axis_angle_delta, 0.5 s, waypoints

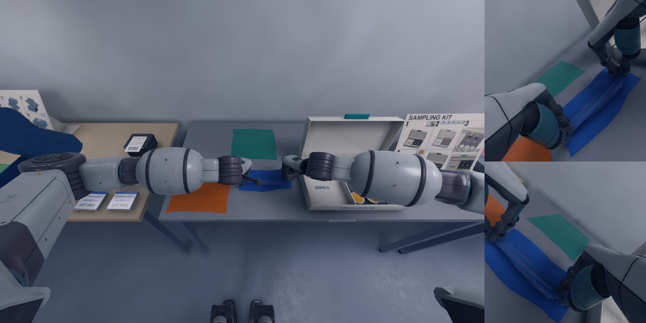R 567 -208 39, 1 1 -100, 98 22 1, 0, tips 20 48 154, 32 61 155, 6 60 154. L 546 -8 45, 0 0 -100, -97 24 -1, 0, tips 19 -51 153, 30 -59 154, 7 -62 155. Base. Head 0 50. Camera 132 0 673, 64 0 -77, 0 -100 0

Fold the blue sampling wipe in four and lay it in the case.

right position: -0.1 0.0 -0.9; thumb: 0.4 3.3 -1.4; index: -0.3 -2.0 -0.9; middle: 0.1 -0.9 -0.5
left position: -0.3 0.0 -1.5; thumb: 0.6 -3.0 -1.3; index: -0.2 1.7 -0.9; middle: 0.0 1.1 -0.6
base: 0.0 0.0 0.0
head: -0.1 0.0
